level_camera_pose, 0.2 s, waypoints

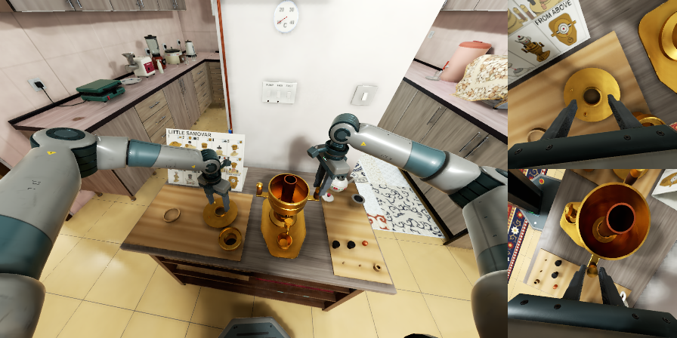R 253 507 433, -1 100 0, -16 0 99, 32. L -157 649 457, 0 100 0, 88 0 -47, 74. Camera 1521, 0 68 73, 100 0 0
R563627358499600500484500599032 L461662364500600500588500453074

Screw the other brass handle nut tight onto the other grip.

R563627358499600500428499570032
